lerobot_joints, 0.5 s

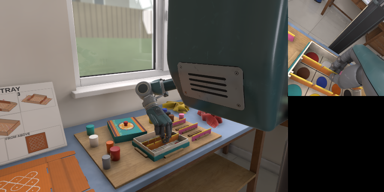R joints 58 37 -83 86 97 -103 -127, 393 -143 46, -8 -2 -100, -100 4 8, 0, tips 15 39 124, 24 52 126, 6 53 126, -10 42 58, -22 41 52. Torso joints 704. Base. Camera -124 330 422, 78 -56 -26, -58 -81 -1
{"j1.pos": 58.2, "j2.pos": 37.1, "j3.pos": -83.0, "j4.pos": 86.4, "j5.pos": 97.4, "j6.pos": -102.9, "j7.pos": -127.0, "grip.pos": 0, "thumb_x.pos": 15.3, "thumb_y.pos": 39.2, "thumb_z.pos": 124.4, "index_x.pos": 24.1, "index_y.pos": 51.9, "index_z.pos": 125.9, "middle_x.pos": 6.4, "middle_y.pos": 52.7, "middle_z.pos": 125.6, "ring_x.pos": -10.4, "ring_y.pos": 41.6, "ring_z.pos": 57.7, "little_x.pos": -21.8, "little_y.pos": 41.2, "little_z.pos": 52.4, "t1.pos": 704.1, "forward.pos": 0.0, "left.pos": 0.0, "turn_left.pos": 0.0}

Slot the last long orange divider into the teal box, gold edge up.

{"j1.pos": 57.6, "j2.pos": 36.7, "j3.pos": -83.2, "j4.pos": 85.4, "j5.pos": 96.7, "j6.pos": -102.3, "j7.pos": -127.7, "grip.pos": 0, "thumb_x.pos": 16.2, "thumb_y.pos": 47.2, "thumb_z.pos": 121.8, "index_x.pos": 22.9, "index_y.pos": 47.7, "index_z.pos": 124.5, "middle_x.pos": 6.1, "middle_y.pos": 49.2, "middle_z.pos": 124.0, "ring_x.pos": -10.6, "ring_y.pos": 41.8, "ring_z.pos": 57.6, "little_x.pos": -21.2, "little_y.pos": 40.4, "little_z.pos": 53.0, "t1.pos": 704.1, "forward.pos": 0.0, "left.pos": 0.0, "turn_left.pos": 0.0}
